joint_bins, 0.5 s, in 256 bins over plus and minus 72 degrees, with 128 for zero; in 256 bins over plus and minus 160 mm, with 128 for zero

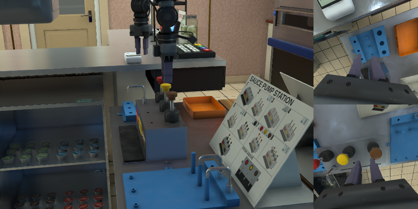R joints 99 20 -115 103 -67 4 -7, 444 -81 260, -1 0 -100, -1 -100 0, 25. L joints 113 65 -130 112 -69 2 14, 416 384 275, 0 0 -100, 86 -51 0, 26. Torso joints 579. Base. Camera 217 -1286 561, 15 94 -31, 99 -16 -2

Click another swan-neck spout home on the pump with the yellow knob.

130 149 116 122 135 129 100 69 128 128 128 128 128 128 128 69 129 128 128 128
